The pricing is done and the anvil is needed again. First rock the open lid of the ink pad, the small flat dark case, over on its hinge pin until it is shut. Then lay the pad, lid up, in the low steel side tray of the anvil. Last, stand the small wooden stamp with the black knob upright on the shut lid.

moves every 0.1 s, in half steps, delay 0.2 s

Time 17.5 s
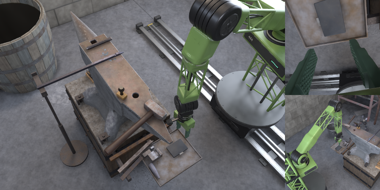C553 R556798408507599490446512583058e558622419

R496436509
R496436509
R495434511
R495434511
R495428511
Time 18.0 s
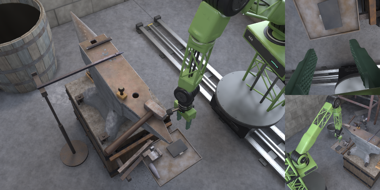C553 R555778411507599490446512583058e566601428

R493418510
R492408512
R491400514
R491394514
R490390515
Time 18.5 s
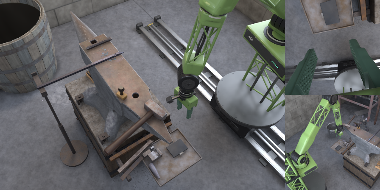C553 R553755414507599490446512583058e576581439

R489392514
R487392514
R481394513
R464400514
R446410512
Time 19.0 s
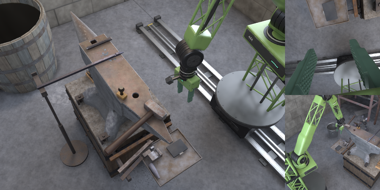C553 R550728418507599490446512583058e588564451

R427428509
R410448508
R395472505
R391488501
R388500497
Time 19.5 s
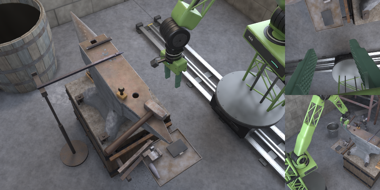C553 R531708420507599490446512583058e593556462

R390506498
R390508498
R392508499
R394508498
R408508498
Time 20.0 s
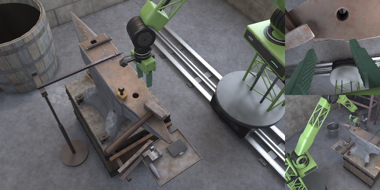C553 R502708420507599490446512583058e578567462

R434504499
R460502501
hold
R496502498
hold
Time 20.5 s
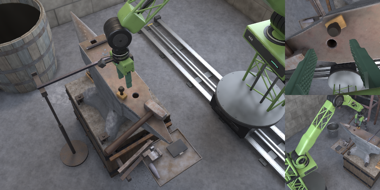C553 R483709420507599490446512583058e566579462

hold
R492516494
R485532490
R481550489
R486554491
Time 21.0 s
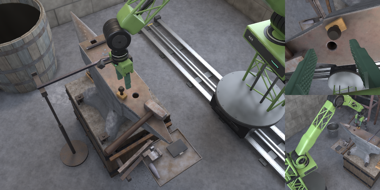C553 R482711419507599490446512583058e565580462

R492550494
R496540498
R499520502
hold
R500500500
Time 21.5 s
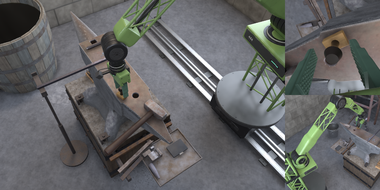C553 R480724417507599490446512583058e559588459

R500500500500500500460
R500500500500500500460
R500498500500500500460
hold
hold
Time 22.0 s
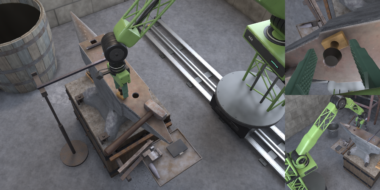C553 R480724418507599490446512583058e558589459

R500500500500500500460
R500500500500500500462
hold
hold
hold
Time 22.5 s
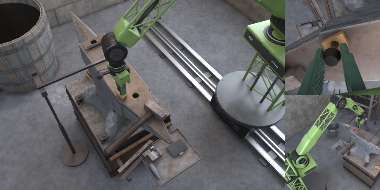C553 R480724417507599490446512583025e558589459

hold
hold
R500482500
R502462501
R511440501
R527432500
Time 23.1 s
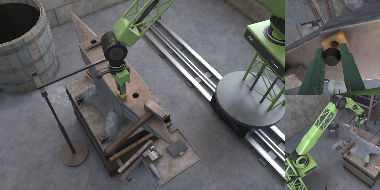C553 R480722417507599490446512583025e559588459

R553442501
R577462502
R597482502500500500500
R606492502
R609496504
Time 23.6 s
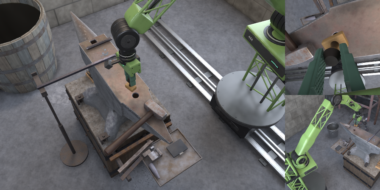C553 R493708418507599490446512583025e570575461

R609498504
R610496502
R608500501
R606512502
R603526498
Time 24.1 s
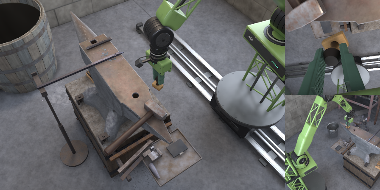C553 R522707418506599490446512583025e586561462

R591548495
R578568491
R557588488
R538598485
R520606485
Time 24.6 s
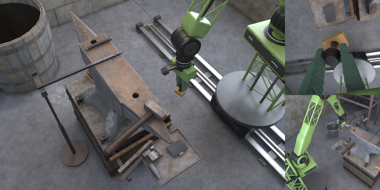C553 R546720417506599490446512583025e594557457

R514606485
R510606483
R510606485
R510606485
R511604486
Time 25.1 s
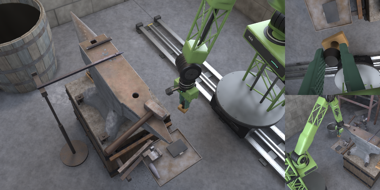C553 R551748413507599490446512583025e581574443

R511598487
R508590488
R508580488
R508574488
R508568488
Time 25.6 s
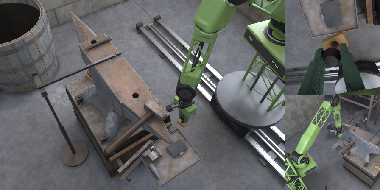C553 R554774410507599490446512583025e568596430

R505568489
R505568489
R505568489
R508570488
R506576487
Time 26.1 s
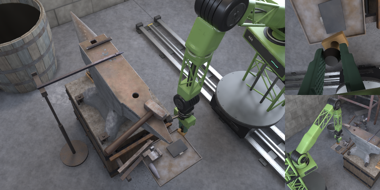C553 R556795407507599490446512583025e560617420

R506578487
R507562490
R503540493
R499518497
R500506500
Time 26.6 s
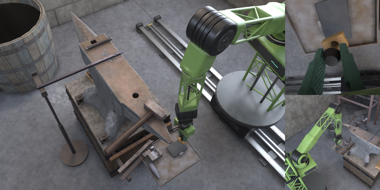C553 R558812404507599490446512583025e557632413

hold
hold
R492508494
R483518490
R477534487
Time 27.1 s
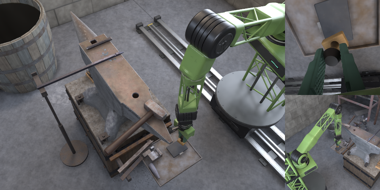C553 R558813404507599490446512583025e556635413

R477542487
R486540491
R494528495
R498520499
R500516500
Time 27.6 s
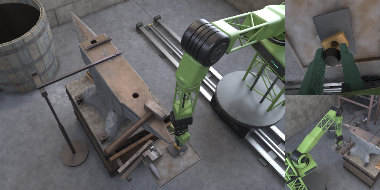C553 R553822401507599490446512583025e554643411

hold
R500504500
hold
hold
R498502499
R498500499502500501533
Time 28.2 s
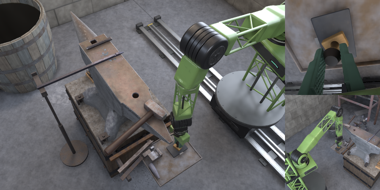C553 R553824401507599489446513583025e553646411

hold
R500498500500500500500
R500498500
hold
hold
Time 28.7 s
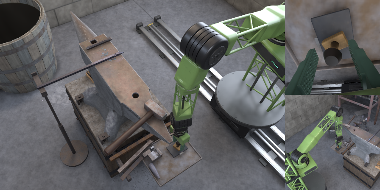C553 R553824401507599490446512583058e553646411

R500496500
R500482500
R500462500
R504434502
R510414507
R523408516
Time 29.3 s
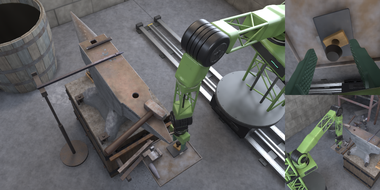C553 R553820401507599490446512583058e554642411

R535418524
R533440520
R523462513
R512484508
hold
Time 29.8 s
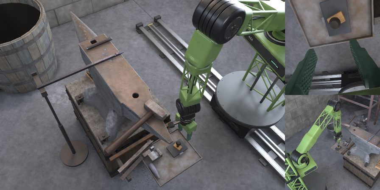C553 R559799405506599489446512583058e561621416

R502502501
hold
hold
hold
hold
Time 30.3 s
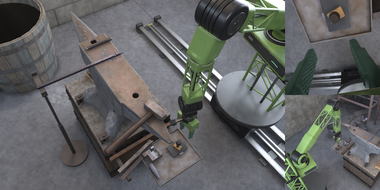C553 R561797405507599490446512583058e562619416

hold
hold
hold
hold
hold
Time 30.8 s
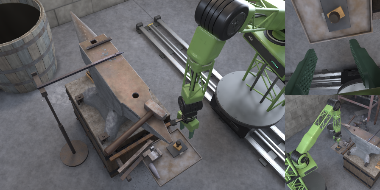C553 R561797405507599490446512583058e562619416

hold
hold
hold
hold
hold
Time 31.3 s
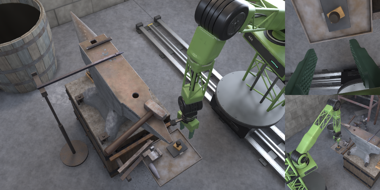C553 R561797405507599490446512583058e562619416

done
